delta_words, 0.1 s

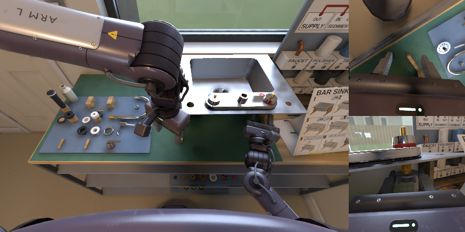R 346 461 374, 32 -18 93, 95 -1 -32, 48. L -19 401 231, 0 100 0, -80 0 60, 63. Base. Head 0 53. Camera 645, 0 80 60, 100 0 0

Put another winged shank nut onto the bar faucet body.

R up 3 ccw 8 close 10 L right 0 B500500500
